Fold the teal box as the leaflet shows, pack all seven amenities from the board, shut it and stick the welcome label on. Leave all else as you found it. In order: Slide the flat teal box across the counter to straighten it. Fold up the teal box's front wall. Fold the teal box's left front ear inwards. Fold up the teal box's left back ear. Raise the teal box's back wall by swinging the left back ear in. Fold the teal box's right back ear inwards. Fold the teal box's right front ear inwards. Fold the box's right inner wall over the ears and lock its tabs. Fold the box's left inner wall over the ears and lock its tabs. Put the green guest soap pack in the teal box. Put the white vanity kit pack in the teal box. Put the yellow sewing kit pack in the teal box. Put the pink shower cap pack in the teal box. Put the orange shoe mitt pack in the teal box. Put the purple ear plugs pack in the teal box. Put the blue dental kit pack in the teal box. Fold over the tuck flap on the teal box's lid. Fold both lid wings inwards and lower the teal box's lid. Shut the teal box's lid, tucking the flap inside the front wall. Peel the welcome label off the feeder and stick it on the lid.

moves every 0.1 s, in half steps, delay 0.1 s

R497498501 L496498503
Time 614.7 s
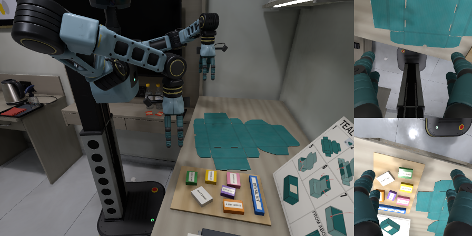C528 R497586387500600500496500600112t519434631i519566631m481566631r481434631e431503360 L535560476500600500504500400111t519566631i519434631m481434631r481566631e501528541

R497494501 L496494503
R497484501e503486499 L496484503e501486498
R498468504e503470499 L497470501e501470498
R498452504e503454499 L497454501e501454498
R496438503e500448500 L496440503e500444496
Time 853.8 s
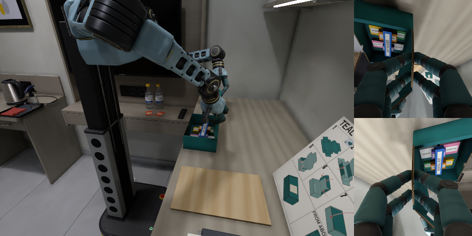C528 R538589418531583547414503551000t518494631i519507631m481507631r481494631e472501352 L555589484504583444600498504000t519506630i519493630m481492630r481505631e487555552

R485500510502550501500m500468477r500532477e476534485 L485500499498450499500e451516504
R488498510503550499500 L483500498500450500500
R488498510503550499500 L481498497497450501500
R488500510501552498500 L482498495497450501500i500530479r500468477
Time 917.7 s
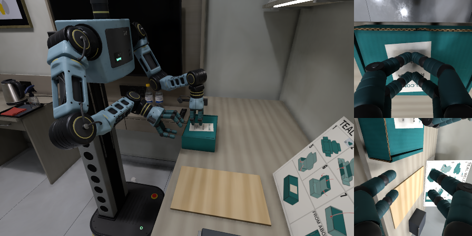C528 R498604424584550481549413489050t519467631i519533631m481533631r481467631e427569364 L523613452503600499522500598000t519503630i519492630m481493630r481504630e474578510

Lt500488494i500520491m500519491r500481490
Lt500487494i500521490m500520490r500480489
Lt500493497i500512495m500511495r500488495
Lt500499500i500503499m500503499r500497499
R495498504 L498500504t500499499i500502498m500502498r500497498
Lt500499499m500502498r500497498
R495498504 Li500503498m500503498
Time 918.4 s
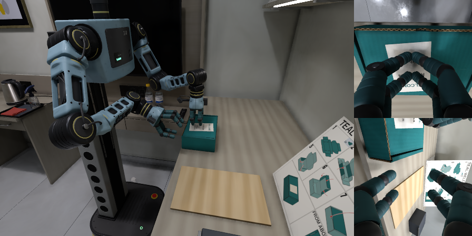C528 R498604424584550481549413489050t519467631i519533631m481533631r481467631e427569364 L523613452503600499522500598000t519504631i519491631m481492631r481505631e474578510

hold
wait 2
L507498499t500499499i500502499m500502499r500498499
L515498497500498500500t500507500i500495500m500495500r500506500
L521496495t500519501i500485501m500484501r500518501
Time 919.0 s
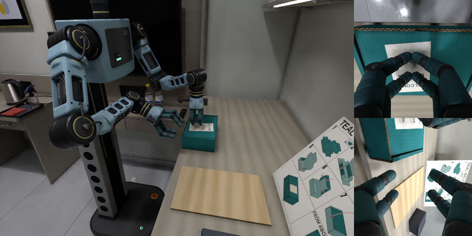C528 R498604425584550481549413489050t519467631i519533631m481533631r481467631e427569364 L523613452503600499522500598000t519505630i519491630m481492630r481505630e474578510

L522496496500496500500t500523501i500480501m500479501r500524501
L522496496t500518500
L522498496500496500500
L522498496500496500500t500503500m500497500r500504500
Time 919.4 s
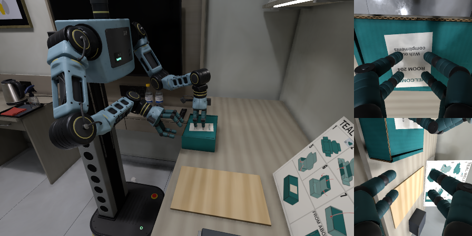C528 R498604425584550481549413489050t519467631i519533631m481533631r481467631e427569364 L527612451503600499520500598035t519526631i519475631m481474631r481525632e477576508

L522498496i500499500
L522496496498496499500
L522498498
L522496496499496497500t500499500i500501500m500501500r500499500
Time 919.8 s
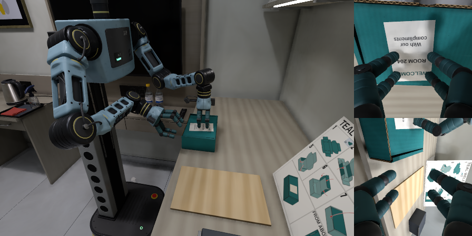C528 R498604425584550481549413489050t519467631i519533631m481533631r481467631e427569364 L531612450502600500518500598042t519529631i519471631m481471631r481529632e479574506

L522498498501496498500
L517506498
L512516499
L504526500
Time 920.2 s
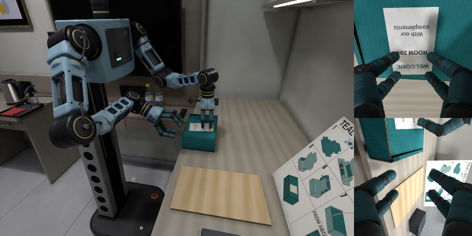C528 R498604425584550481549413489050t519467631i519533631m481533631r481467631e427569364 L535612449503600500516500599040t519528631i519472631m481472631r481528632e482572505

L500528500
L497520501
L498516504
L498504504r500499500
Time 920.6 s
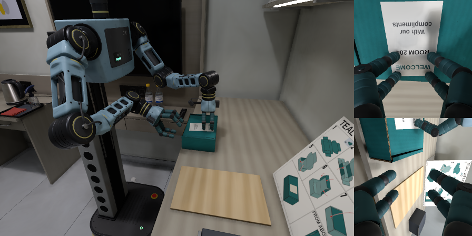C528 R498604425585550481548413489050t519467631i519533631m481533631r481467631e427569364 L536614449504600499516500599040t519529631i519472631m481472631r481529631e482571504

L494492503t500499500
L481486506
L464480508
L447484511
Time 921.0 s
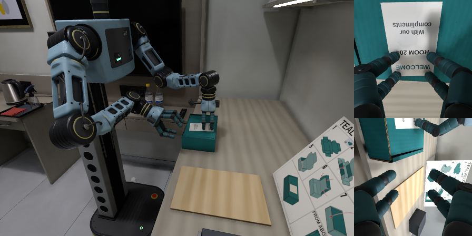C528 R499605425584550481549413489050t519467631i519533631m481533631r481467631e427569364 L535614449503600500516500599040t519528631i519472631m481472631r481528631e481572505

L440490511
L443498511
L450504510
L465514507
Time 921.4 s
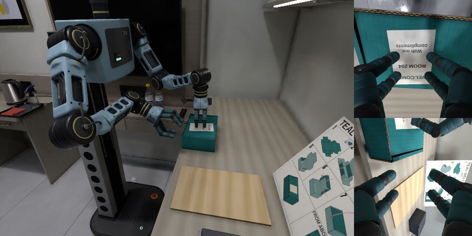C528 R498604425585550481549413489050t519467631i519533631m481533631r481467631e427569364 L526612451504600499516500599040t519528631i519472631m481472631r481528631e476576508

L479522505
L492526503
L496526503
L499520502
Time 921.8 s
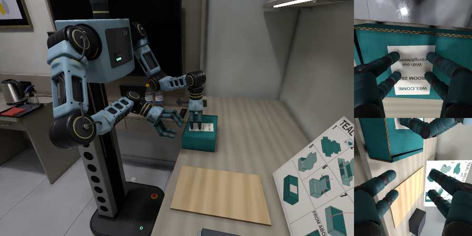C528 R498604425584550481549413489050t519467631i519533631m481533631r481467631e427569364 L522615451503600500516500599040t519528631i519472631m481472631r481528631e473578510

L499518502
L499510502
L499500502m500499500
L499490502
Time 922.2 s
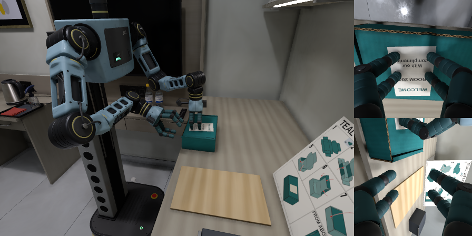C528 R498604425585550481548413489050t519467631i519533631m481533631r481467631e427569364 L522615451504600499516500599039t519528631i519472631m481472631r481528631e473578509

L499482502
Li500499500
L496488503
hold
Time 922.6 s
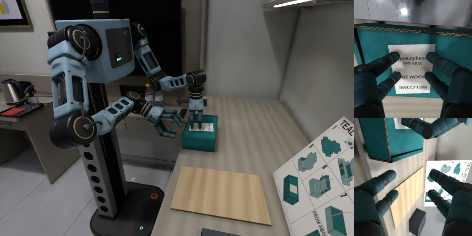C528 R498604425584550481549413489050t519467631i519533631m481533631r481467631e427569364 L522613451503600500516500599039t519528631i519472631m481472631r481528631e474578509

hold
hold
Li500501500
hold
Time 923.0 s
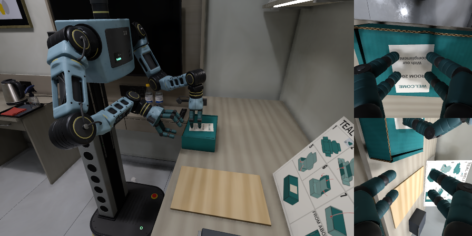C528 R498604425584550481549413489050t519467631i519533631m481533631r481467631e427569364 L522613451503600500516500599040t519528631i519471631m481472631r481528631e474578509

L499486515t500505500i500496500m500495500r500505500
L501462537498500499500i500495500
L504444561498500495500
L505440581498502490500e517502576
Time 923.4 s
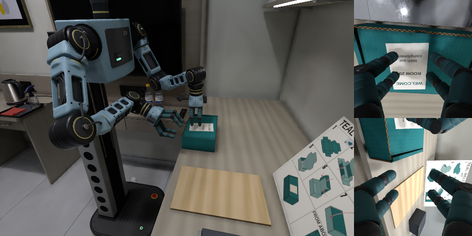C528 R498604425584550481549413489050t519467631i519533631m481533631r481467631e427569364 L522609454504600499516500599047t519532631i519469631m481468631r481531631e474578511

L503450598497504485500e515500605
L500460613497504480500
L498468621497506476500
L495472626496506473500
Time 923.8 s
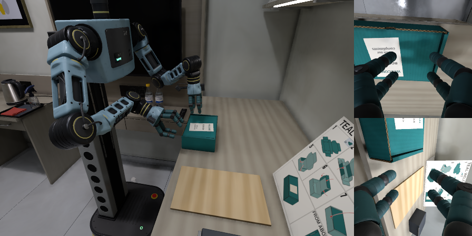C528 R498604425584550481549413489050t519467631i519533631m481533631r481467631e427569364 L523601471513599496518501598049t519533631i519467631m481467631r481532631e475579526

L495474626497506471500
L497476627497506471500
R497500501 L497480605497504476500
L498488564
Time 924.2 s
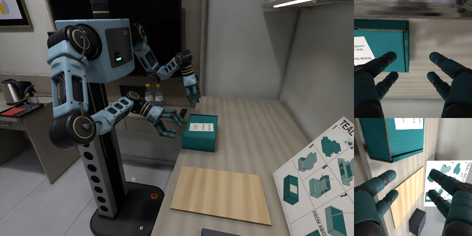C528 R498604425585550481549413489050t519467631i519533631m481533631r481467631e427569364 L523596492529595493521501598049t519533631i519467631m481467631r481532631e467578548

hold
hold
L498500499
hold
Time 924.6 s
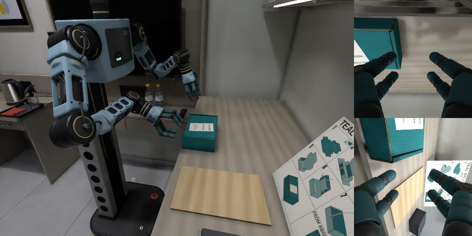C528 R498604425584550481549413489050t519467631i519533631m481533631r481467631e427569364 L524595497533594492522501598049t519533631i519467631m481467631r481532631e462576556

R497494501500502500500
R492470503500508500500
R489442503500514500500
R487420504500518500500e508522529
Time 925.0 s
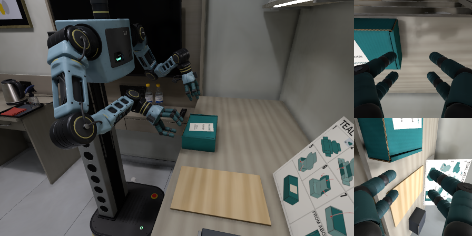C528 R498602425584550479548413488050t519467631i519533631m481533631r481467631e427569364 L523596497533594492522500598049t519533631i519467631m481467631r481532631e462576556

R487418504500520500500e498532539
R489440503e493528535
hold
hold
